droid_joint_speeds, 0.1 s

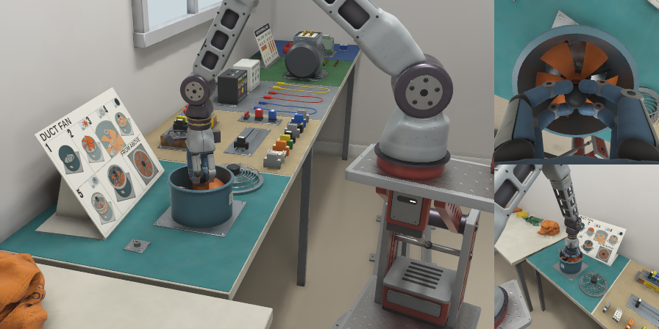R joints 70 42 111 0 26 65, 411 -489 99, 0 0 -100, -70 -72 0, 7, tips 19 -12 129, 18 11 131, -18 9 129, -18 -12 130. Torso joints 501. Base. Camera 1486 264 713, -80 -45 -40, -50 87 0

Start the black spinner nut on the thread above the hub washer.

[-0.02, 0.01, -0.02, -0.12, 0.04, 2.21, 1.00, 0.000, 0.000, 0.000, 0.000, 0.000, 0.000, 0.000, 0.000, 0.000, 0.000, 0.000, 0.000, 0.000, 0.000, 0.000, 0.00]
